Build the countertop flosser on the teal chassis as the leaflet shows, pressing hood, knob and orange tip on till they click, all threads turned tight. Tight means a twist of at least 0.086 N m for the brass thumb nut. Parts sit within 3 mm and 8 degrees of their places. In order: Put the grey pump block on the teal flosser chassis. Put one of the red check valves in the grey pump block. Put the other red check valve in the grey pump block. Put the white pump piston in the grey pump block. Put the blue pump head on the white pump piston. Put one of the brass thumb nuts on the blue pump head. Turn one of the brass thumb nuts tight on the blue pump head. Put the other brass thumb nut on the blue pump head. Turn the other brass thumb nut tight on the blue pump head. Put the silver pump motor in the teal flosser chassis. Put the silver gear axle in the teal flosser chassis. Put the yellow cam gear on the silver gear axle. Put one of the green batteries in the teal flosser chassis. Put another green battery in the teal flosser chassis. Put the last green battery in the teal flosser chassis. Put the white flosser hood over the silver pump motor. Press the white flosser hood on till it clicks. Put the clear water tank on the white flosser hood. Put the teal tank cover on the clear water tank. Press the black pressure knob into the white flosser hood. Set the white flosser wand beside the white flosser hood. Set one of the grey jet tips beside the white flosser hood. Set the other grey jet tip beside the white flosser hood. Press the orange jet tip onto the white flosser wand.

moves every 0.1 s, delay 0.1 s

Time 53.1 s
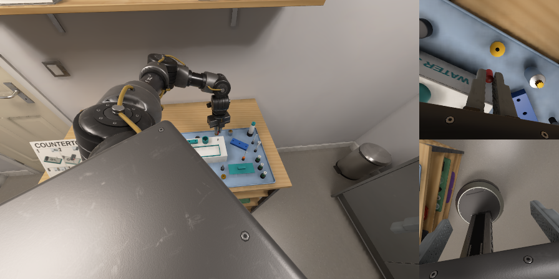C554 R598592250500600500562500421110e623508195 L507671389500600501594500535011e452577381 E552554

L443492509
L438496510
L437497510
L436497509500499500500
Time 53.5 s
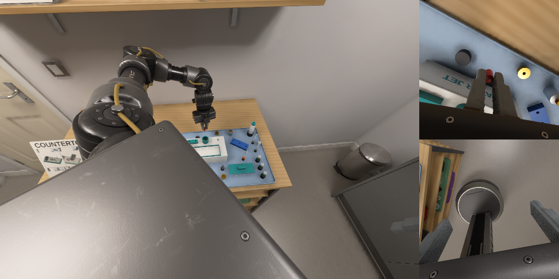C554 R598592250500600500562500421110e623508195 L487668392500600500594500535011e435570379 E552554

L438496507
L437497505
L436497503
L436497500
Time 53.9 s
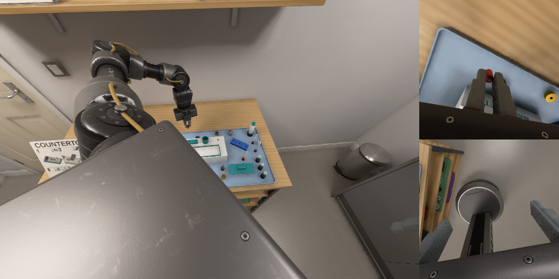C554 R598592250500600500562500421110e623508195 L463666395500600500593500536011e417564373 E552554

L436497497
L437497494
L437497492500499500500
L437496489
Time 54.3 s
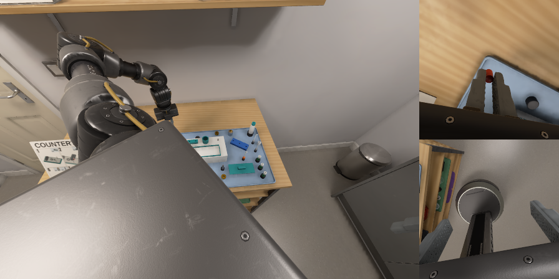C554 R599592250500600500562500421110e623508195 L439666395500600500593500536011e403556365 E552554

L438496487e473480475
L439496484
L439497483
L439497482
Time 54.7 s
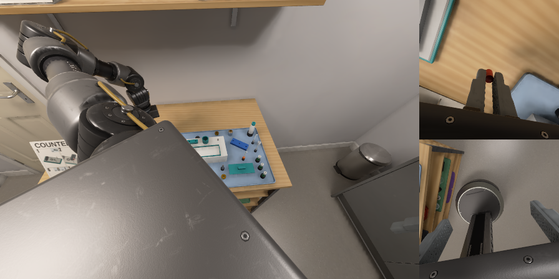C554 R598592250500600500562500421110e623508195 L415664390500600500593500537011e392548355 E552554

L439498482
L443501483e487492483
L449505485
L465509490
